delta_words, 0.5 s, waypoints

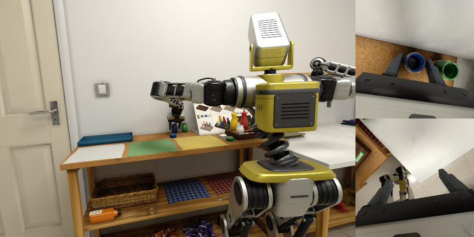R 716 109 1018, 0 100 0, 98 0 -22, 110. L -31 262 1346, -13 85 52, 97 0 23, 55. Base. Camera 301, -1 15 99, 100 4 0

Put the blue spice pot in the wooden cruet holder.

L right 0 tipaway 0 close 18 B500500500
